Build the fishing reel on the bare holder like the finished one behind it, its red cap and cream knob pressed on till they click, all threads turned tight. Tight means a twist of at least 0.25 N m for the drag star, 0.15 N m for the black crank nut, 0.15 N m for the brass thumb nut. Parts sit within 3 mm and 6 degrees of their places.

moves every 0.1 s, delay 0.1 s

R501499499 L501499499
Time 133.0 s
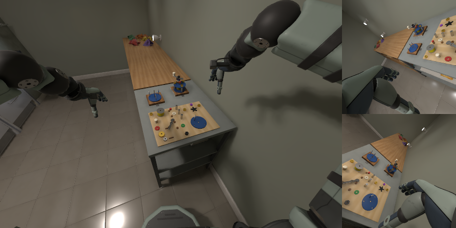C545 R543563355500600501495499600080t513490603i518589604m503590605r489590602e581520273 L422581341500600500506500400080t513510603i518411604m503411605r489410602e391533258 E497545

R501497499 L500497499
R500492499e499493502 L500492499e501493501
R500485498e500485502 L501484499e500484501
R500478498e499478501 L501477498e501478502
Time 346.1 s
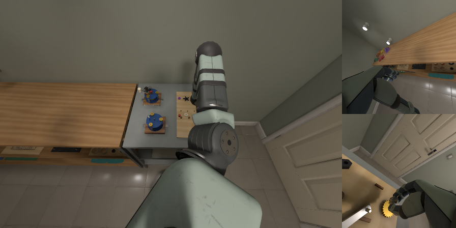C555 R562668342500600501595501469015t513525605i520553605m505552606r492535549e530555349 L363578242500600500582500442080t513510603i518411604m503411605r489410602e408530167 E446555

R446486505500472500500
R446486505501473500500
R447487505500473500500
R446487505500473500500
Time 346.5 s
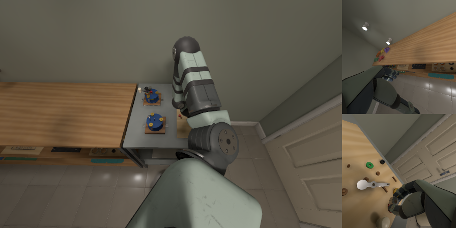C555 R539663344500600501600500508015t513525605i520553605m505552606r492535549e511550346 L364578242500600500581500442080t513510603i518411604m503411605r489410602e408530166 E446555

R446487505500473500500
R446486505500473500500
R446487505500473501500
R447487506500473501500
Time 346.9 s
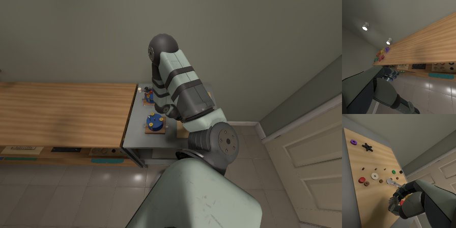C555 R516657347500600501589500546015t513525605i520553605m505552606r492535549e493545337 L364578242500600500582500442080t513510603i518411604m503411605r489410602e409530166 E446555

R447488506500473500500
R446489506500472500500
R446491506500472500500e484493481
R446494506500472501500
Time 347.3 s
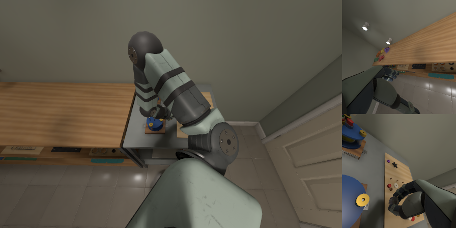C555 R493652349500600500564500577015t513525605i520553605m505552606r492535549e482540327 L364578242500600500582500442080t513510603i518411604m503411605r489410602e409530166 E446555

R449498506500474501500
R455503505500478501500
R468506504500484500500
R483508502500490500500
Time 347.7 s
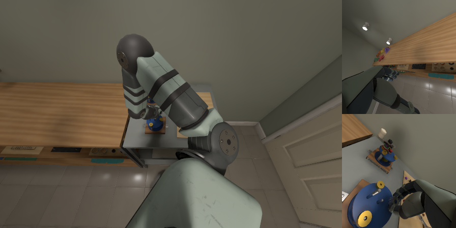C555 R473652352500600501533500594015t513525605i520553605m505552606r492535549e476539321 L364578242500600500582500442080t513510603i518411604m503411605r489410602e409530166 E446555

R494507501
hold
R501501500500500501500
R502500500
